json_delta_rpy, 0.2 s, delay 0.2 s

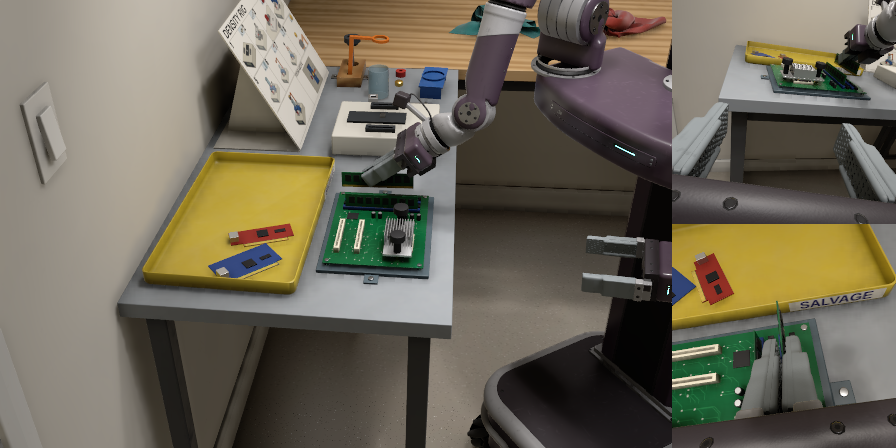R 475 -211 871, 66 -45 -60, -57 -82 0, 7. L 315 195 874, 70 -71 -7, -71 -70 -2, 94. Base. Camera 1089 895 1609, -36 -75 -55, -89 46 -3

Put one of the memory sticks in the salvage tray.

{"right": {"position": {"x": 28.3, "y": -40.6, "z": 1.4}, "rotation": {"roll": -2.3, "pitch": 1.3, "yaw": 0.5}, "grip": 0.00}}
